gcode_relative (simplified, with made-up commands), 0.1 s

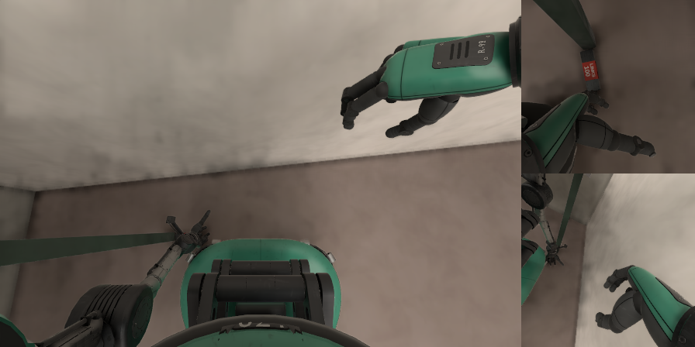R 420 -168 719, 0 1 -100, 34 94 1, 48, tips 15 15 124, 23 78 125, 7 78 125, -10 40 66, -22 39 59. L 282 228 80, 47 -58 -67, 32 -59 74, 96, tips 63 13 114, 21 -98 125, 6 -144 111, -13 -99 122, -20 -38 55. Base. Head 0 46. Camera 270 0 981, 27 0 -96, 0 -100 0

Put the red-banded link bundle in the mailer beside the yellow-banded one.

T1 G91 G1 X0.0 Y0.0 Z0.0 A0.0 B0.0 C0.0 S48.7
T2 G91 G1 X-0.6 Y1.9 Z-0.1
